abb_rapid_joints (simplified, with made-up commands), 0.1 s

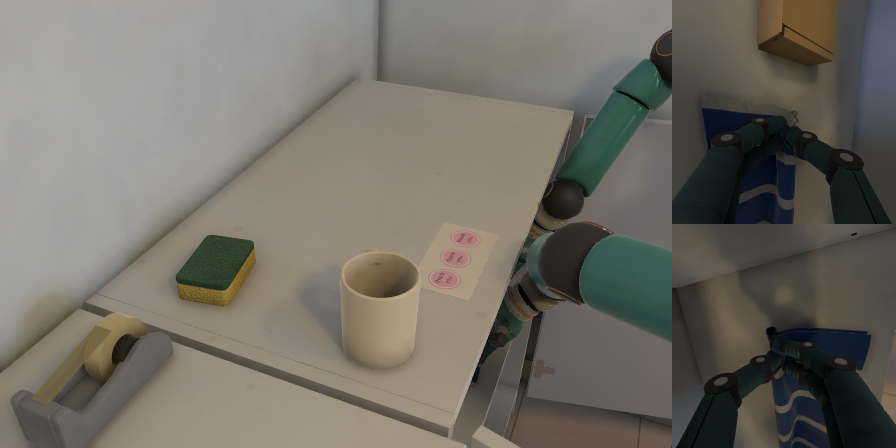R joints -62 140 52 101 -150 32 101, 557 -357 505, 51 -6 -86, -86 1 -51, 0, tips 0 -10 146, 12 5 147, -12 5 147. L joints 123 -3 -121 62 -120 71 117, 563 -115 494, 65 21 -73, 75 0 66, 0, tips 0 9 146, 12 -5 147, -12 -6 146. Torso joints 227. Camera 379 724 1307, 36 -76 -55, -91 -42 -1
T_ROB_R: MoveAbsJ [-61.7,139.7,52.1,100.9,-149.8,31.8,101.1], v10, fine, tool0;
T_ROB_R: g_MoveTo 0.0;
T_ROB_R: Set_thumb [0.0,-9.8,146.2];
T_ROB_R: Set_index [11.5,5.0,146.7];
T_ROB_R: Set_middle [-11.5,4.7,147.5];
T_ROB_L: MoveAbsJ [122.9,-2.9,-121.2,62.1,-120.4,70.9,117.4], v10, fine, tool0;
T_ROB_L: g_MoveTo 0.0;
T_ROB_L: Set_thumb [0.0,9.2,146.1];
T_ROB_L: Set_index [11.5,-5.4,146.8];
T_ROB_L: Set_middle [-11.5,-6.1,145.7];
Set_torso [227.4];

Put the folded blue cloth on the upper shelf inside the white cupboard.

T_ROB_R: MoveAbsJ [-64.3,141.5,54.0,96.8,-152.9,30.1,103.5], v200, fine, tool0;
T_ROB_R: Set_thumb [0.0,4.9,139.7];
T_ROB_R: Set_index [11.5,-4.1,142.6];
T_ROB_R: Set_middle [-11.5,-6.6,142.3];
T_ROB_L: MoveAbsJ [120.9,-4.3,-122.2,55.8,-121.5,69.0,114.8], v300, fine, tool0;
T_ROB_L: Set_thumb [0.0,-4.1,140.1];
T_ROB_L: Set_index [11.5,4.6,142.3];
T_ROB_L: Set_middle [-11.5,1.5,142.5];
